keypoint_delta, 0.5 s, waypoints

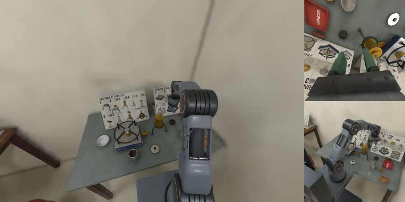R 163 533 565, -1 100 -1, -64 -1 -77, 46. Base. Camera 803, 0 64 77, 100 0 0

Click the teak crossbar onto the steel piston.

R505501500502500501502501501 B502500501
